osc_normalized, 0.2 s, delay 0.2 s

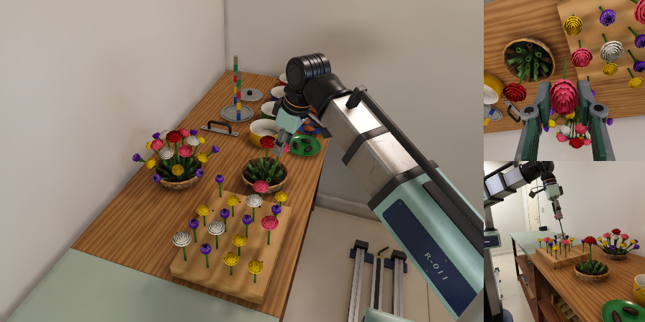R 459 474 227, 11 19 -98, -97 25 -6, 28. Camera -258 335 773, 73 25 -64, 33 -94 1

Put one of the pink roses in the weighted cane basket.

[0.200, 0.033, -0.163, 0.024, -0.073, 0.164, 0.43]
